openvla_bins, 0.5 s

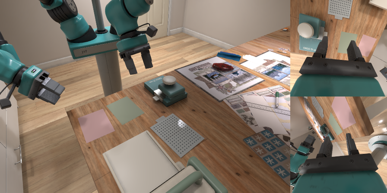R -297 -6 560, 80 50 34, -60 58 55, 41. L -15 -100 581, 32 92 23, -79 40 -46, 56. Camera 464, -2 -77 -64

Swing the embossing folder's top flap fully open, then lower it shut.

done
